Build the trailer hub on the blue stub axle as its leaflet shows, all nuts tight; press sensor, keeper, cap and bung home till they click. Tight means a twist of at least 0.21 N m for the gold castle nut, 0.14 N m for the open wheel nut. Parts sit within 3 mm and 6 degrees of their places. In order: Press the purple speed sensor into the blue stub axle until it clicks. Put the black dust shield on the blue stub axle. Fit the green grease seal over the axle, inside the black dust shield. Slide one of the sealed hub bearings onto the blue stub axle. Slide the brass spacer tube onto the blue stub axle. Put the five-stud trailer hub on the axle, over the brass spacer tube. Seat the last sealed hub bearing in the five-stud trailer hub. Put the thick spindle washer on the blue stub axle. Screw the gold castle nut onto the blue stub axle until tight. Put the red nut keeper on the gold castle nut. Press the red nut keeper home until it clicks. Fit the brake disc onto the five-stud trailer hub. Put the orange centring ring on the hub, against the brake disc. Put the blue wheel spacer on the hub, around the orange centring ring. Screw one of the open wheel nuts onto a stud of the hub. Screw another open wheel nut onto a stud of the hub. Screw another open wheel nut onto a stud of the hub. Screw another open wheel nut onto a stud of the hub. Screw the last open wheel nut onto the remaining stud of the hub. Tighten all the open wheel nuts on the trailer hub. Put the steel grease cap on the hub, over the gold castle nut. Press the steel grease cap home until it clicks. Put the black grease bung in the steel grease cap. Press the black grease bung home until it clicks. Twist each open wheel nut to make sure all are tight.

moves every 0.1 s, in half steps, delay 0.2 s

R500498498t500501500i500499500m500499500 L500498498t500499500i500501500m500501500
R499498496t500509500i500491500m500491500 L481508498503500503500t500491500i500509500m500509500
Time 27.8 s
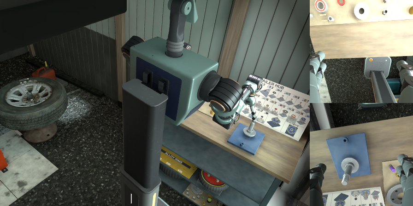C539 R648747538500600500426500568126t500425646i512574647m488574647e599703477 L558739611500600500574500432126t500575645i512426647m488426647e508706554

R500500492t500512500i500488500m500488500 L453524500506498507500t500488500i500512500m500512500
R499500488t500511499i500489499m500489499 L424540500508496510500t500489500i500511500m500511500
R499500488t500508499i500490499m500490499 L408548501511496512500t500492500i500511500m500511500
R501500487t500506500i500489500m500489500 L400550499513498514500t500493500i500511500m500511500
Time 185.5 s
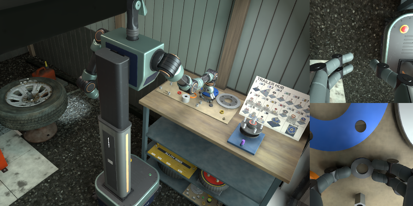C539 R618801639500600500575500434032t500475630i512524630m488524630e568728579 L423865630490599506574512433030t500524645i512477647m488477647e405742588

Rt500501498i500498499m500499499
hold
Rt500504499i500497499m500497499
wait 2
R501466496
R504434491
R513412477
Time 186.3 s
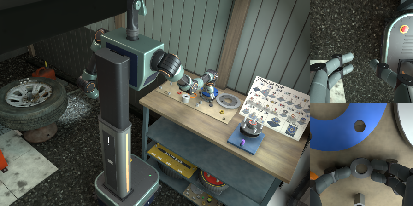C539 R618801639500600500575500434031t500474629i512523630m488523630e568728579 L423865630490599506574512433030t500524645i512477647m488477647e405742588

R521410457
R535420435500506502500
R546440420500514502500
R551458413500516500500
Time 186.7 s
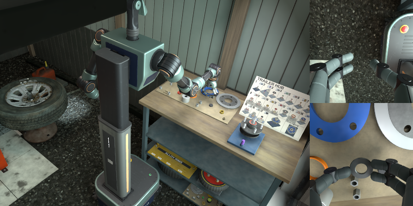C539 R621785635500600500575500434031t500474629i512523630m488523630e569731574 L423865630490599506574512433030t500524645i512477647m488477647e405742588

R553466407500514500500
R553470407500512500500
R553470407500512500500
R553470405498512500500
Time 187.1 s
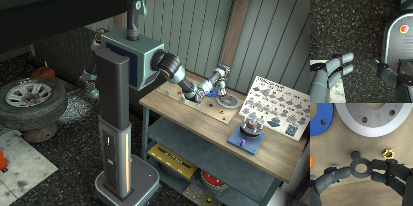C539 R631776617500600501568500427031t500474629i512523630m488523630e577732560 L423865630490599506574512433030t500524645i512477647m488477647e405742588

R551470407498512500500
R553468405500512500500
R551470407500512500500
R553470405500512500500
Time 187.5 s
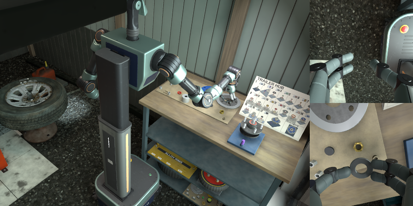C539 R642770597500600500561500421031t500474629i512523630m488522630e586728543 L423865630490599506574512433030t500524645i512477647m488477647e405742588

R552470409500512500500
R551470407500512500500
R552468409500512500500
R551468407500512500500
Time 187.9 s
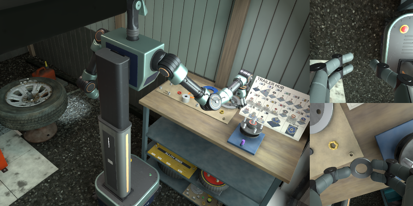C539 R654764578500600500554500416031t500474629i512523630m488522630e594720527 L423865630489599506574512433030t500524645i512477647m488477647e405742588

R550470409500514500500
R551472407500516500500
R548480412500516498500
R534508437500512498500
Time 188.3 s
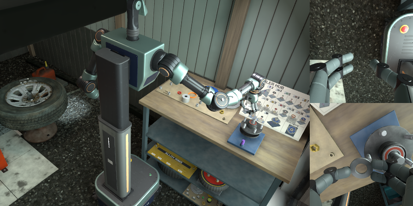C539 R665758558499600501546501411031t500474629i512523630m488522630e598709516 L423865630489599506574512433030t500524645i512477647m488477647e405742588

R517534466
R505530487498502500500
hold
hold
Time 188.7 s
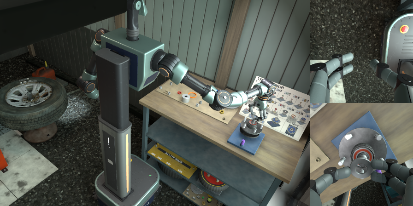C539 R673759544500600501539501408031t500474629i512523630m488522630e600705513 L423865630489599506574512433030t500524645i512477647m488477647e405742588

R496496499500500498500
hold
hold
hold
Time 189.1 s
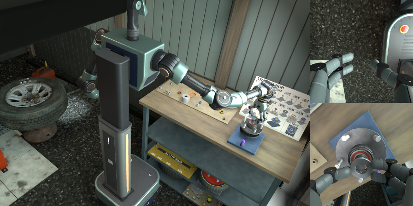C539 R673761544500600500538500408031t500474629i512523630m488522630e599705514 L423865630489599506574512433030t500524645i512477647m488477647e405742588

hold
R497496503
hold
R497496503
hold
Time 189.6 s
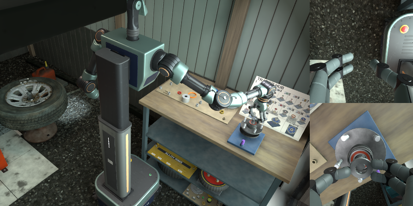C539 R673761544500600500538500408031t500474629i512523630m488522630e599705514 L424865630489599506574512433030t500524645i512477647m488477647e405742588

R496496501
hold
R496502499502500502500
R496514499505500503500
R496526501505500503500
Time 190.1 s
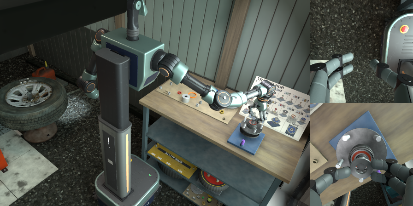C539 R673761545500600500538500408031t500474629i512523630m488522630e599706514 L424865630489599506574512433030t500524645i512477647m488477647e405742588

R498536500
R498530500t500503500
R496514501
hold
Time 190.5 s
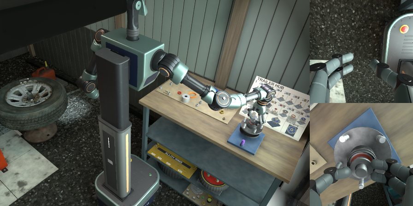C539 R673767545498600503538503408031t500474629i512523630m488522630e599707515 L424865630489599506574512433030t500524645i512477647m488477647e405742588

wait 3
Rt500501499i500498499m500498499
Rt500500499i500499500m500499500
Rt500498500i500502500m500502500
Rt500497500i500503500m500503500
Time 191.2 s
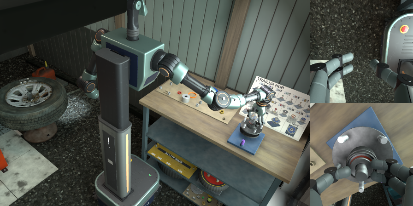C539 R672768545498600503538503408031t500474630i512523630m488522630e599708516 L424865630489599506574512433030t500524645i512477647m488477647e405742588

Rt500495500i500505500m500505500
R498498498t500493501i500508501m500509501
R498498498
Rt500497500i500505501
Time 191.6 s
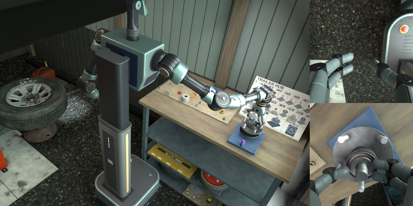C539 R672768545498600503538503408037t500471630i512525630m488525631e599708516 L423865630489599506574512433030t500524645i512477647m488477647e405742588

R498482498i500504501
R498452498
R493424504500498500500
R482414512500494500500i500500499
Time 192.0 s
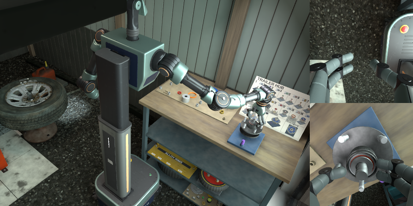C539 R672767545498600503538503408048t500466630i512532631m488532631e599708515 L423865630489599506574512433030t500524645i512477647m488477647e405742588

R474438520502478502500
R469474527502454502500
R464508532500438500500
R457522538500434500500i500500501
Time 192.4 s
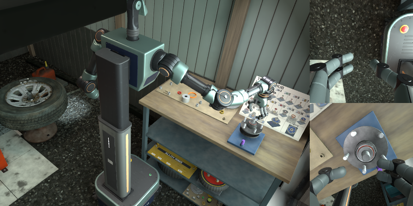C539 R670753547498600503544503410049t500466630i512533631m488532631e600702511 L423865630489599506574512433030t500524645i512477647m488477647e405742588

R454526541502432500500
R452526543502430500500
R452526543502432500500
R456526544500434500500
